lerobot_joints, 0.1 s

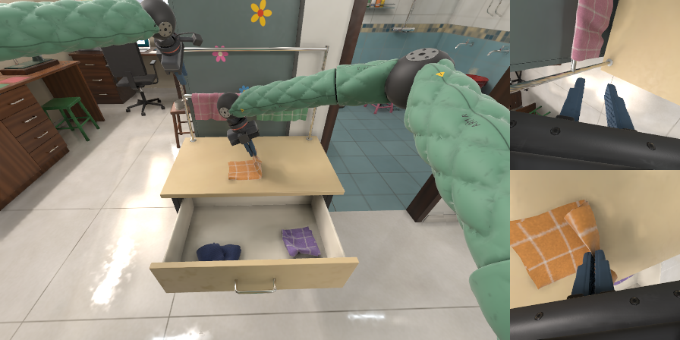R joints 102 14 -112 86 -87 91 -115, 830 12 890, 2 -36 -93, 7 -93 36, 4. L joints 115 46 -104 97 79 -71 -35, 925 259 1149, 56 2 -83, -83 -2 -56, 28. Torso joints 593. Base. Head 0 39. Camera 151 4 1363, 77 0 -64, 0 -100 0
{"right_j1.pos": 101.6, "right_j2.pos": 14.3, "right_j3.pos": -111.7, "right_j4.pos": 85.8, "right_j5.pos": -86.7, "right_j6.pos": 91.4, "right_j7.pos": -115.2, "right_grip.pos": 3, "left_j1.pos": 114.7, "left_j2.pos": 45.8, "left_j3.pos": -104.1, "left_j4.pos": 96.7, "left_j5.pos": 79.2, "left_j6.pos": -70.6, "left_j7.pos": -35.1, "left_grip.pos": 26, "t1.pos": 593.3, "forward.pos": 0.0, "left.pos": 0.0, "turn_left.pos": 0.0, "pan.pos": 0.1, "tilt.pos": 39.0}

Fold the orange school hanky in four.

{"right_j1.pos": 101.6, "right_j2.pos": 11.1, "right_j3.pos": -113.4, "right_j4.pos": 83.9, "right_j5.pos": -87.3, "right_j6.pos": 94.1, "right_j7.pos": -114.3, "right_grip.pos": 5, "left_j1.pos": 114.7, "left_j2.pos": 45.8, "left_j3.pos": -104.1, "left_j4.pos": 96.7, "left_j5.pos": 79.2, "left_j6.pos": -70.6, "left_j7.pos": -35.1, "left_grip.pos": 26, "t1.pos": 593.2, "forward.pos": -0.1, "left.pos": 0.0, "turn_left.pos": 0.0, "pan.pos": 0.1, "tilt.pos": 39.0}
